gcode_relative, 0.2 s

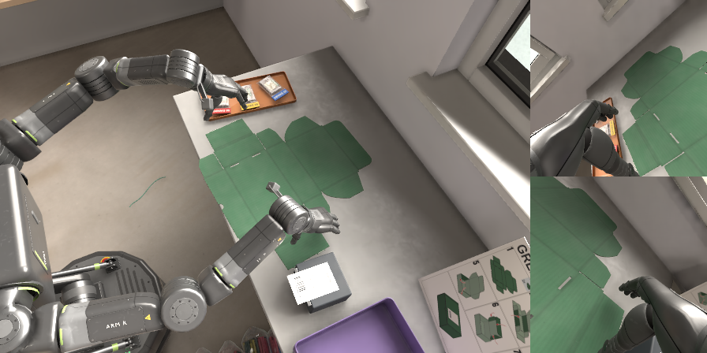R 770 -203 812, -7 -12 -99, 99 11 -8, 96, tips 15 -12 123, 21 106 124, 4 106 125, -13 107 122, -28 104 102. L 669 181 962, -6 6 -100, -100 -6 6, 96, tips 15 12 123, 21 -106 124, 4 -106 125, -13 -107 122, -28 -104 102. Base. Camera 480 -507 1817, 21 45 -87, 92 -40 1

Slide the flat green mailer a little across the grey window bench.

T2 G91 G1 X19.1 Y14.4 Z-39.6 A0.7 B0.7 C0.8 S96.0
